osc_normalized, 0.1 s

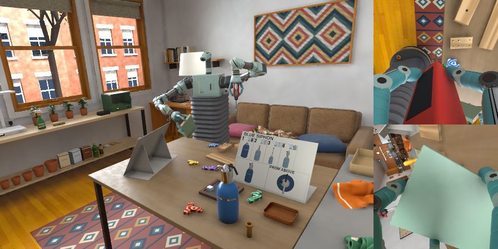R 515 -14 197, 16 90 -40, -75 -15 -65, 123, tips 0 -54 150, 70 32 148, -69 37 147. L 419 392 420, 2 2 -100, 96 28 2, 39, tips 0 24 145, 21 -19 145, -28 -6 145. Base. Camera 2261 911 705, -85 -45 -26, -45 89 -7

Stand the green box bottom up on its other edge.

[-0.008, 0.013, 0.005, 0.069, -0.205, 0.039, -0.52, 0.000, 0.000, 0.000, 0.000, 0.000, 0.000, 0.000, 0.000, 0.000, 0.000, 0.000, 0.000, 0.000, 0.000, 0.000, 0.67, 0.000, 0.000, 0.000, 0.000, 0.000, 0.000, 0.000, 0.000, 0.000, 0.000, 0.000, 0.000]
